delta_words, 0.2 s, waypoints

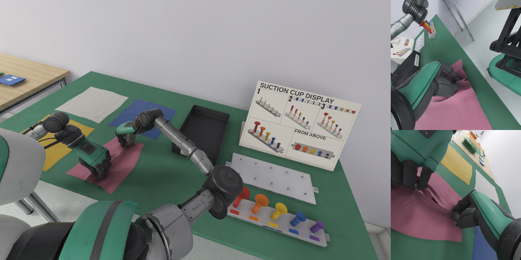R -219 603 538, -6 100 2, -94 -7 33, 0, tips 17 44 122, 22 56 127, 3 52 124, -13 47 122, -27 49 109. L -281 605 394, 1 100 0, -95 1 31, 0, tips 16 -45 123, 22 -59 124, 3 -46 124, -12 -50 122, -28 -51 110. Base. Camera 619, 8 67 74, 99 -11 0

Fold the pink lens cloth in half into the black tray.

R right 1 down 6 tipnear 1 tipright 1t503531481i496469485m502492496r500500500l500500500 L down 2 tipleft 1t504466479i498517493m503508495r500500500l500500500 B500500500
